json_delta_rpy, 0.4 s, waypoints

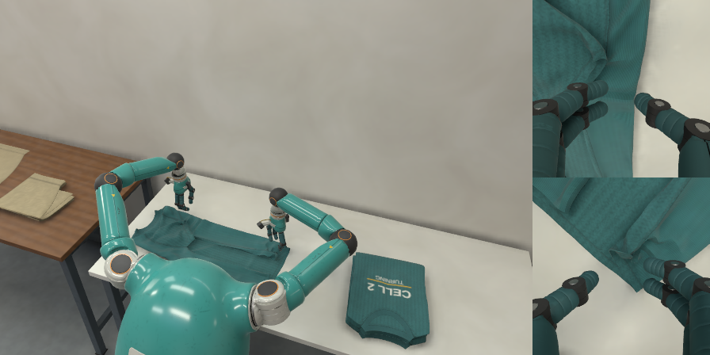R 501 -124 100, 0 0 -100, 73 68 0, 43, tips 0 -31 146, 12 29 147, -12 30 147. L 570 309 119, 8 -10 -99, 99 -11 9, 25, tips 0 22 146, 12 -21 147, -12 -21 146. Base. Camera -655 -458 1319, 76 25 -60, 33 -94 2

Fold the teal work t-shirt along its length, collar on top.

{"right": {"position": {"x": 32.3, "y": -10.4, "z": -2.0}, "rotation": {"roll": 0.3, "pitch": -0.1, "yaw": 27.7}, "grip": 0.35, "thumb": {"thumb_x": 0.0, "thumb_y": -0.5, "thumb_z": -0.1}, "index": {"index_x": 0.0, "index_y": 0.1, "index_z": -0.1}, "middle": {"middle_x": 0.0, "middle_y": 0.0, "middle_z": 0.2}}, "left": {"position": {"x": 0.0, "y": 0.1, "z": -0.1}, "thumb": {"thumb_x": 0.0, "thumb_y": 0.5, "thumb_z": -0.2}, "index": {"index_x": 0.0, "index_y": 0.1, "index_z": 0.0}, "middle": {"middle_x": 0.0, "middle_y": -0.1, "middle_z": -0.2}}, "base": {"forward": -0.1, "left": 0.0, "turn_left": 0.0}}
